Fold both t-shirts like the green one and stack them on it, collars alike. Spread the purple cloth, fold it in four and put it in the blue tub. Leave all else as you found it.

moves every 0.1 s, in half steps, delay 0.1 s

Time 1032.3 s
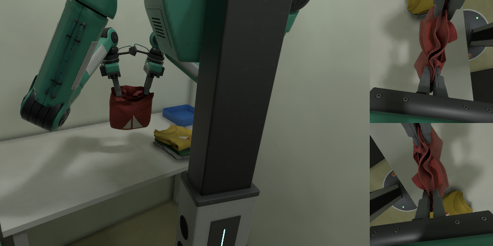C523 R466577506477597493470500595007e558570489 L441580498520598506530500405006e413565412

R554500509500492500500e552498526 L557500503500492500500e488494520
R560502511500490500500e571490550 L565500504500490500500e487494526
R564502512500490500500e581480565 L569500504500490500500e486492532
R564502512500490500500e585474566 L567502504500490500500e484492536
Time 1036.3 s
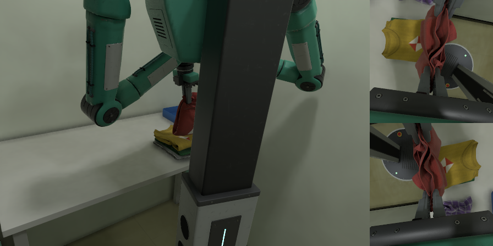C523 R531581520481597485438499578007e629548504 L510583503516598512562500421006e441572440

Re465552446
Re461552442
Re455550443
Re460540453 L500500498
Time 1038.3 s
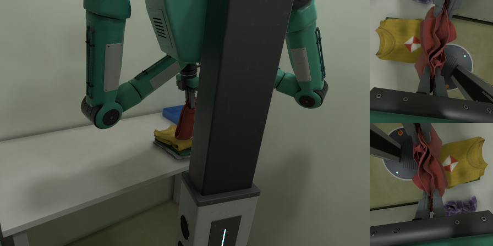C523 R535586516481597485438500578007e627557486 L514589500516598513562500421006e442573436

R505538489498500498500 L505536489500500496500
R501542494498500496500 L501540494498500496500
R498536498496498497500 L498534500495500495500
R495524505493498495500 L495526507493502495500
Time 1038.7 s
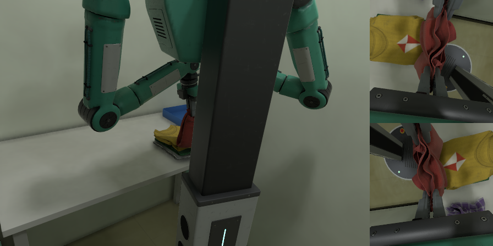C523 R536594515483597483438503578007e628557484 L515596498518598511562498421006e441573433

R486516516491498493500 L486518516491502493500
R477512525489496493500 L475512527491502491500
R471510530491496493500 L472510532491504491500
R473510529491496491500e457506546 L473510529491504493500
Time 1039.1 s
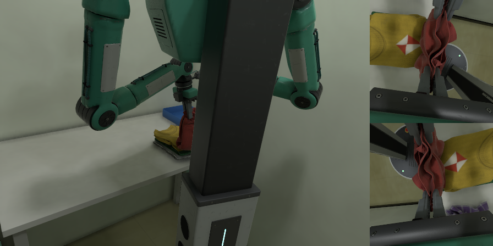C523 R533598520488596476436511576007e622559489 L512600503524597505560489421006e439573434

R475512527491498493500e467494557 L477510525491502493500
R477512527491498493500e475486560 L479510525491502493500
R479512527493498495500e475486558 L479512525491502495500
R479512527493498495500e469492544 L479512525493502495500
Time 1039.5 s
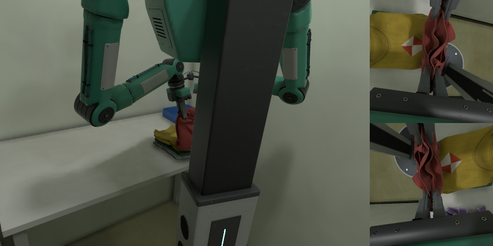C523 R527601526494595469436520574007e614559500 L507603510529596497557480421006e437572438

R479512525493498495500e464498533 L479512523493502495500
R478510521495498495500e468494534 L480510521495502495500
R484508516496498497500e480490533 L486508514496502497500
R489506511e487488528 L489504509498500498500
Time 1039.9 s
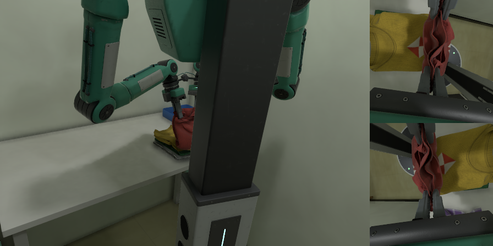C523 R523604532498594465436526572007e608557508 L502606515532594492555475421006e436570442

R495502505 L495500505
L498500500500500500500
R500498496500500500500
hold
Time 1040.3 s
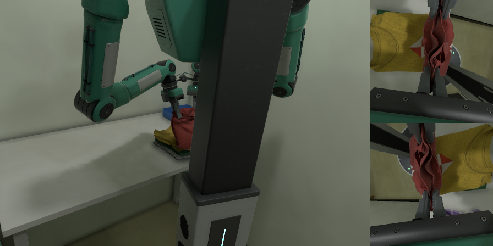C523 R522605533498593464435527571007e607556511 L502606516533594491555474421006e435570443

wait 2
R498498498
L500498496
R498498496
hold
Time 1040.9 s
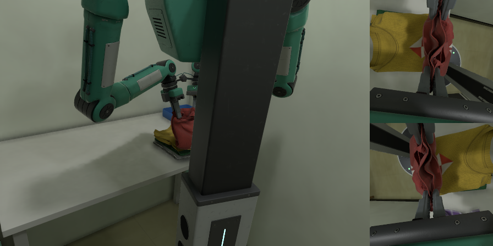C523 R522605533499593464435527571007e606556511 L502606516533594491555474421006e435570443

hold
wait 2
R499492504 L499494504
R498488512500500498500 L497490510498500498500
R495486521 L494486519
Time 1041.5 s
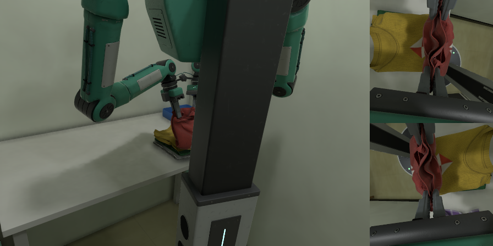C523 R522604534499593464435527571007e606556512 L501605517533594491555473421006e435570443

R493486523498498498500e488484530 L491488523498502498500
R491492523498498498500e489476540 L489492524496502499500
R489500526498498496500e482482534 L489500522496500497500
R489510522496498497500 L489508522496500497500
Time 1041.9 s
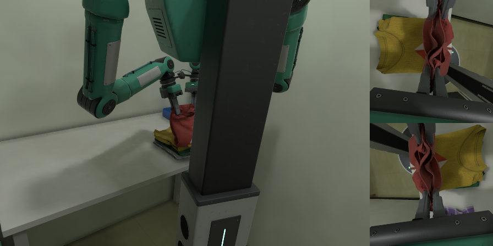C523 R520602539501593462435529570007e604553517 L500604522534593488554470421006e436569448

R486516520496498497500 L488516518495502495500
R486524518495498495500 L486524518495502495500
R486528518493498495500 L486528518495502495500
R486532518493498495500 L488530516494502497500
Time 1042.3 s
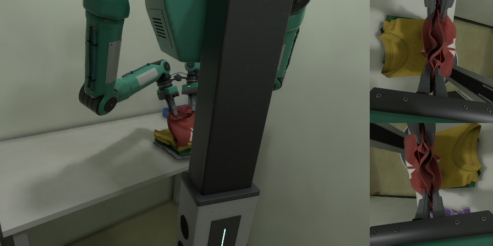C523 R517607544505591458435534568007e598552521 L497608527538591484552465422006e436567451

R488530516495498495500 L490530513494502497500
R488530514496500497500 L489528511496502497500
R489528511496500497500 L489526509496500497500
R489528509498498496500 L491526507496500497500
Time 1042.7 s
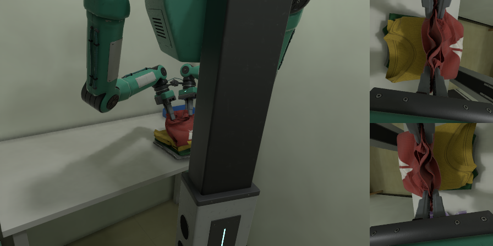C523 R514615548508588454436540566007e588552523 L494616530540589479550460423006e437566455

R491528509498498496500 L491528509498502496500
R491530509496498497500 L491530509498502496500
R491532509 L493530507496500497500
R491530507498498498500 L495528505496500497500
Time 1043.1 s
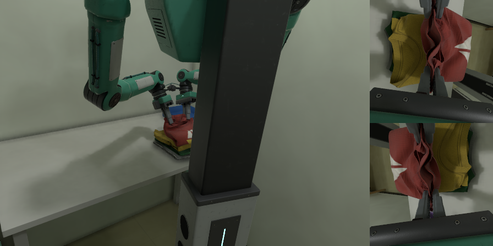C523 R512621550511587451436544563007e582552524 L493622532542588477548456424006e438565457

R495528507498500496500 L495526505
R495522505 L494520503498500498500
R498516500 L496514500
R498508498500498500500 L500508500
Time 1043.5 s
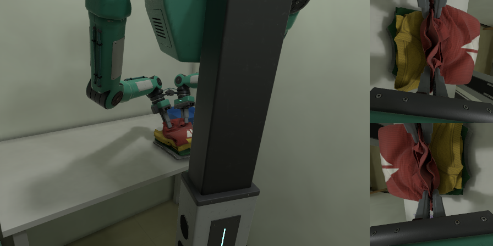C523 R511627552512586450437546563007e576552525 L491627533544586474547454425006e439565460

hold
hold
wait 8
R500500496 L498500496500502500500
R498504496 L493504495
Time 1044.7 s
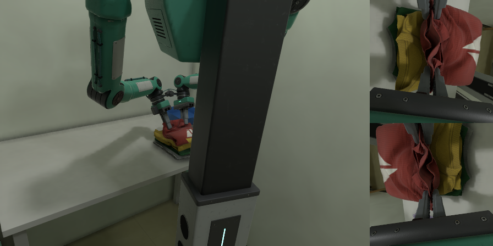C523 R511627552513586450436546562007e575552525 L492628534544586474547454425006e439565460

R495506495 L493506495
R493504495 L493506495
R493504495 L493506495
R495504495500502502500 L493506495500500502500
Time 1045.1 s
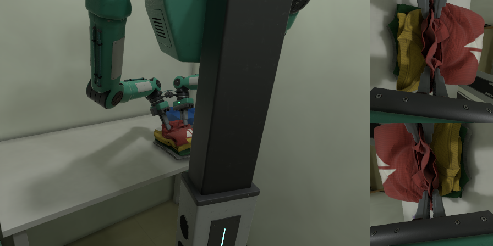C523 R510629552513586450436546562007e574552525 L490629533544586474547454425006e439565460

R496502497502502502500 L496502497502500502500
R498500500504502503506 L498498498504500503506
R496498502507502505500 L496498502507498505500
R495498505509502505510 L495498505509498507510
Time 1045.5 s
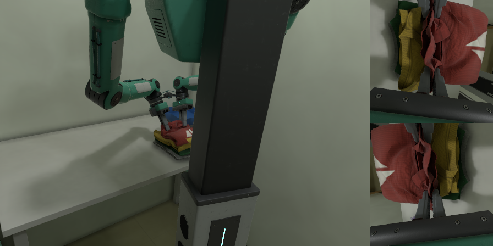C523 R509630552511587451436544564012e574553524 L489630533542587475547455424012e438565459

R495498505509502507500 L495498507511498507500
R493498507509504509510 L493498507511496507510
R495498507511504509500 L493498507511496507500
R493498507511502509510 L493498507511498509510
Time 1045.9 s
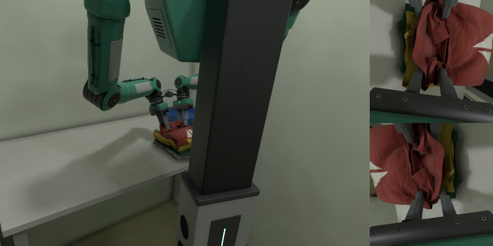C523 R508630553505590456436537567032e577554523 L488630534538591483551463422032e437565457

R493498509511504507500 L493496507509498509500
R493496509509504507508 L493496509509496507509
R491494507509502507500 L493494509511498507500
R493494507509502507505 L493494507509498507504
